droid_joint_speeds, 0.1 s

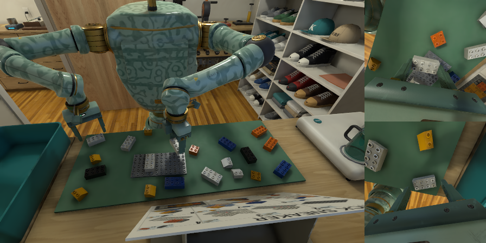R joints 102 67 -107 132 -127 94 10, 368 -273 899, 1 0 -100, 47 -89 0, 77. L joints 105 19 -106 97 120 -89 34, 471 54 911, -1 0 -100, 93 36 -1, 62. Torso joints 292. Base. Camera 880 21 1366, -75 9 -65, 12 99 0

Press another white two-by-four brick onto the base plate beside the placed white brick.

[-0.02, 0.05, -0.02, 0.03, -0.03, -0.02, -0.01, 0.30, -0.16, -0.40, 0.18, -0.57, 0.04, -0.19, -0.85, 0.52, 0.000, 0.000, 0.000, 0.00]
